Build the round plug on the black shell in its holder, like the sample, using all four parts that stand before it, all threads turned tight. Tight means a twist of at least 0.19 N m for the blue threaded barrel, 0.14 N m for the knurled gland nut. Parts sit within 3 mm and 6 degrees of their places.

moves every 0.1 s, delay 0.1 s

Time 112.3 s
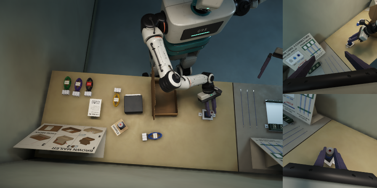C575 R616794295530568433409500459030e537707319 L680736328476564427417526550128e701689453

R501502500
R500502500
hold
L500500500
hold
R500502500500500500518
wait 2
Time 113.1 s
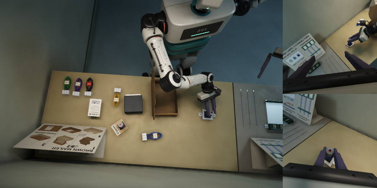C575 R616795295530567432409499459030e537708320 L680736329476564427417526550128e701689453

hold
hold
hold
R500500500501500500500
R499501500507500503500
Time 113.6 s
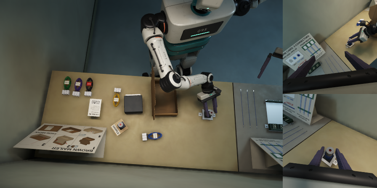C575 R616795295530567432409499459048e537708320 L680736329476564427417526550128e701689453

R499500500513500506500
R499500501516500507500
R499501502517500507500
R500501501517500507500
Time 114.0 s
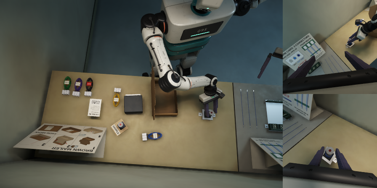C575 R616795295524579444409499459048e536704319 L680736328476564427417526550128e701689453

R500501501517499508500
R500502502516494508500
R500502503516488508500
R499502502516481509500
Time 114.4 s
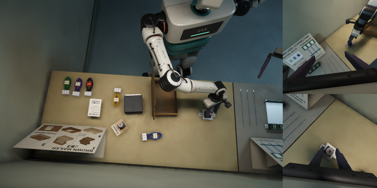C575 R616796296515593467410499456048e536703319 L680736329476564427417526550128e701689453

R499502502515475511500
R499502503513467513500
R499502502511460513500
R499501501506454509500
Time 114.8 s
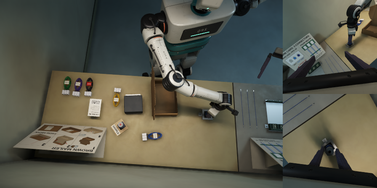C575 R615797297506600493433499426048e542708321 L680736328477564427417526550128e701689453

R500500500501448503500
R499500499500446500500
R499501499500446500500
R500500499500446500500
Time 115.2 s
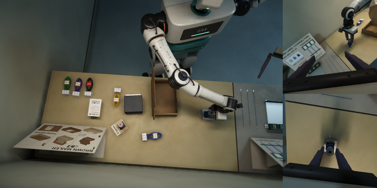C575 R615797297500600500503500400048e548711324 L680736329476564427417526550128e701689453

R501500500500446500500
R500500500500446500500
R500500500500446500500
R500500500500446500500
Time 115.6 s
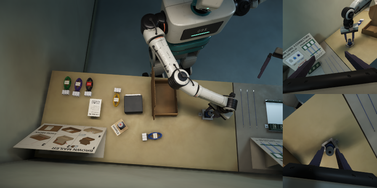C575 R615797297500600500576500435048e548712324 L680736329476564427417526550128e701689453

R500500500500446500500
R500500500500446500500
R500500500500446500500
R500500500500446500500
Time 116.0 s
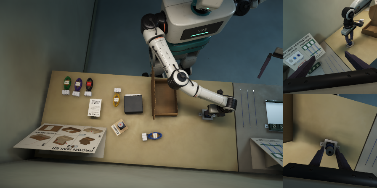C575 R615797297500600500597500523048e547712324 L680736328476564427417526550128e701689453

R500500500500450501460
R500500500500469501460
R500500500500490500460
R499500499500499500500
